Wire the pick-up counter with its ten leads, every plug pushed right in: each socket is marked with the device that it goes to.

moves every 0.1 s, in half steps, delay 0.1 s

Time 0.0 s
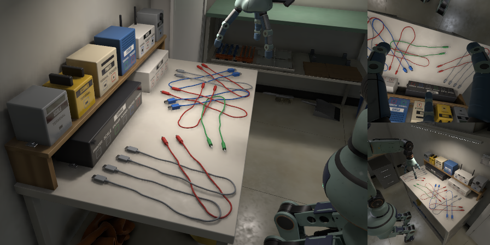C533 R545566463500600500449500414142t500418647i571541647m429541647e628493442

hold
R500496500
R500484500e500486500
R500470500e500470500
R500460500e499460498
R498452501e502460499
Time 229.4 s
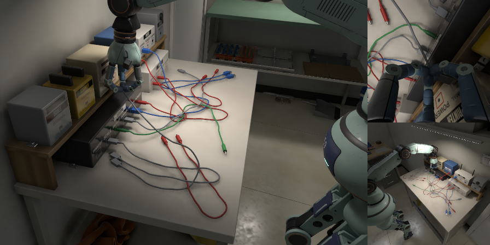C533 R458604462492599494405494530000t500494633i508505633m494503632e544521445

R495496498504500511500
R493494498t500523477
R489496500
R486498503
R484498504
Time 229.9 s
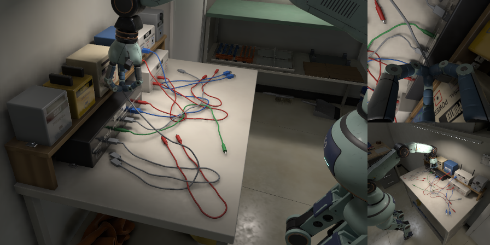C533 R457603462487599496405489530000t500494633i508504633m494502632e545518444

R482500504
R481500505
R477498506
R475500507
R476504504
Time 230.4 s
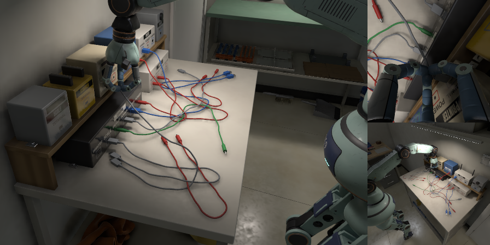C533 R455603462488599496405489530000t500492633i508502634m492499632e544522444

Ri471486462m530489466
R482496502
R483490500
R489494500
R498500501
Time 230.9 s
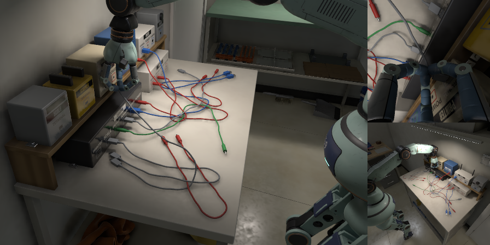C533 R454603462487599496405489530001t500491633i508502634m492497632e544522444

R505502502
R507502502
R504502501
hold
hold
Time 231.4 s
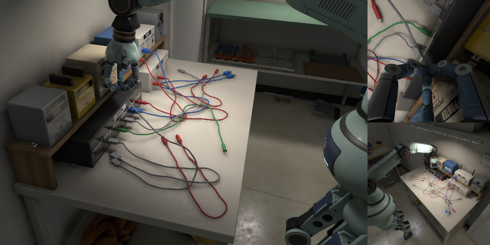C533 R455603462487599496405489530000t500493633i507503634m493500632e545519444

Ri471485464m529487467
Rt500517484i477488474m522491477
Rt500502494i494498490m505500493
Rt500490500i507506498m492508500
Rt500488501i509507499m490509501
Rt500487502i509507501m489511503
Rt500495500i505503501m494505502
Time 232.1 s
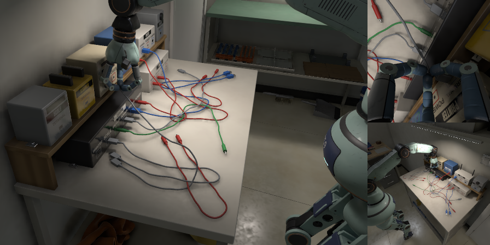C533 R455603462487599496405489530016t500483633i514508632m486507632e545519444

Rm498502501
Rm501500500
Rt500501500
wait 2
R504494499
R510486498
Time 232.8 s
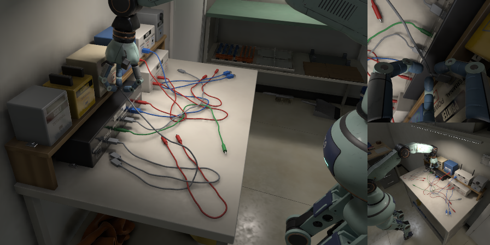C533 R455603462487599496405489530023t500481632i517510632m483510633e545518444

R528478494
R546476487
R570480481
R581488472
R577498455501500496500
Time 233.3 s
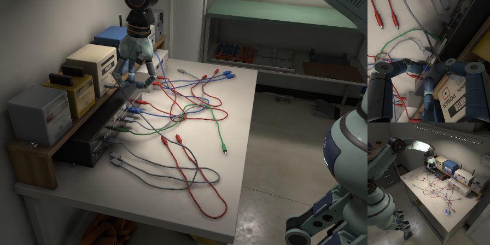C533 R470598458486599496405488530023t500481632i517510632m484510633e555500441

R560508436501502491500
R536522412502504487500
R516534392503504484500
R501544387505504483500
R490552391504506488500
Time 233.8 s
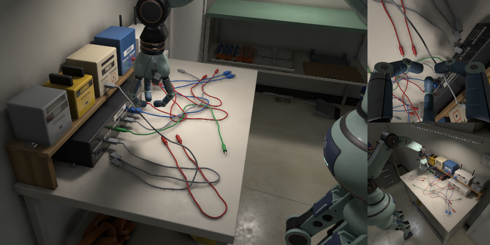C533 R478605433497600499406498533023t500481632i517510632m484510633e554498429

R483560400502508495500
R479566414500508500500
R482570438500506500500
R489568464500504500500
R495552485
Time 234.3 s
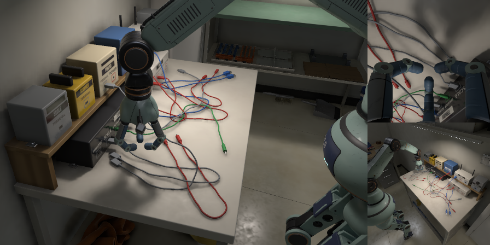C533 R474623413500600501408500539023t500481632i517510632m484510633e545512419

R499532496
R500516500
hold
hold
hold
R503516501500496500500t500502499i497498499m503498498
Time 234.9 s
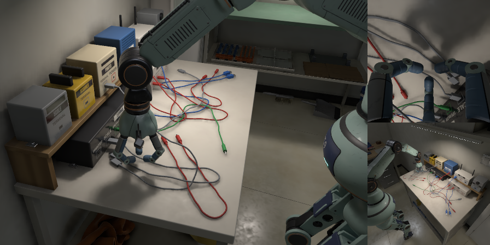C533 R474627412500600500408500539023t500481632i517510632m484510633e544515418

R502532499500494500500t500508495i489494493m511493492
R500540500500494500500t500503498i496497497m505497497
R498538501498494501500t500509495i489493492m511493492
R500530500t500500501i500500501m500500502
R500518500t500505498i493496497m506496497
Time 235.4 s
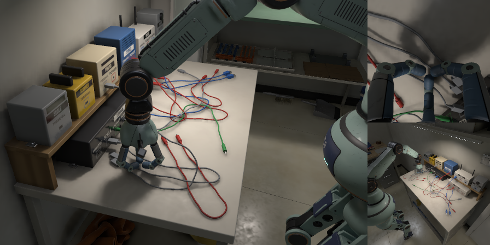C533 R474636413500600500406500535003t500488628i508504627m493504626e542520418

Rt500494505i507504506m492505507
Ri506504505
Rt500492506
Rt500492506
Rt500492506
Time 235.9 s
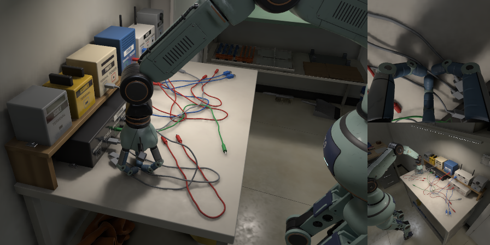C533 R473637413500600499406500534012t500487629i513507632m487507632e542521418

Rt500491507i501501501m498501501
hold
Rt500491507
Rt500500504i496497500m504498500
Rt500502503
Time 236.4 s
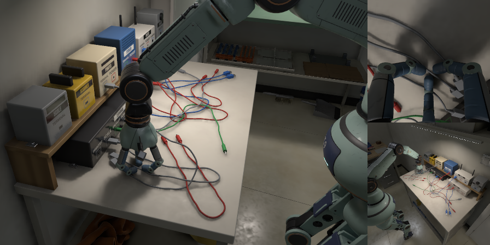C533 R473636413500600499406500534015t500486631i514508633m485508633e542521418

Rt500502502i495497500m505497500
Rt500502502i495498500m505497500
Rt500497502i495498500m504497500
Ri495497500m505497500
Ri495497500m505497500
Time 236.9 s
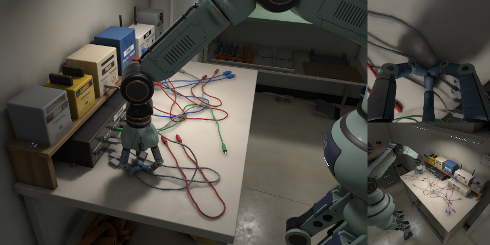C533 R474636412500600499406500534003t500489630i507504633m492504633e542520418

Ri495497499
Ri497500498m503500498
Rt500503499i493498495m507498495
R502510499t500506497i489495491m511496491
Rt500507497i487494490m513494490
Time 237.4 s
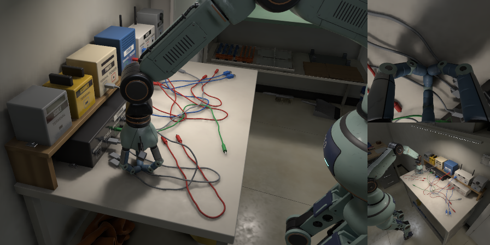C533 R474636412500600499406500534002t500488631i507503633m493503633e542520418

hold
hold
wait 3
R500504500
R504498499
R509492497i487495490
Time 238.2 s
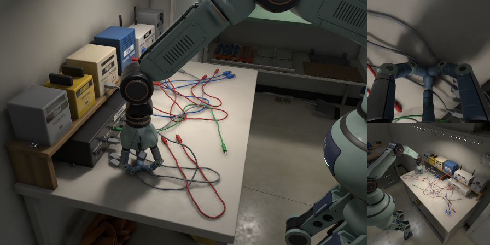C533 R474636412500600499406500534000t500491630i507501633m493501633e542520418

R520486491t500505497m513495490
R537482480i486495490
R552486473
R562494471
R565500474
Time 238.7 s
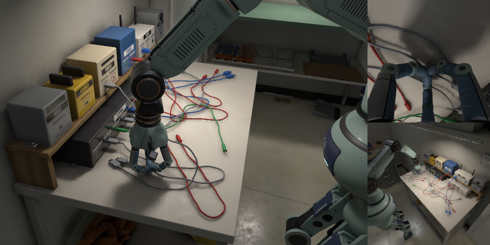C533 R483633408499600500406500535000t500491631i507501633m493501633e547510415

R565504474
R558504479
R545504484
R528502490
R513502495
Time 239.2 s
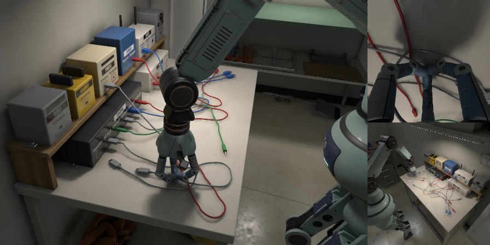C533 R498634402499600500406500535000t500491631i507501633m493501633e551503412

hold
hold
hold
R501500504m513496491
R500500506t500501498i492499493m508499493
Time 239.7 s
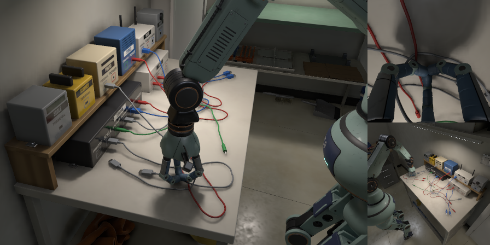C533 R499634402500600500406500535000t500491631i507501633m493501633e551503413

R501500508t500495501i502504498m498504498
R503500508t500491502i509508500m492508500
Rt500490503i510509501m490509501
Rt500493502i508506501m492506501
Rt500495501
